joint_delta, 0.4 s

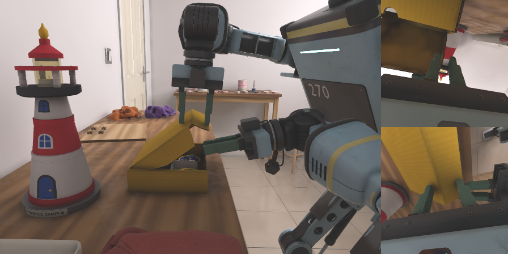R joints 124 -2 -92 76 95 -89 -5, 495 82 162, 6 -1 -100, -99 13 -6, 48. L joints 58 44 -71 139 -29 -78 75, 467 133 110, 97 -14 -21, 15 99 0, 18. Torso joints 413. Base. Camera 562 649 287, -10 -96 -25, -99 10 1

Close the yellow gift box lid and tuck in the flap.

R500500499500499501500501 L561576566451789613491500 B500500500
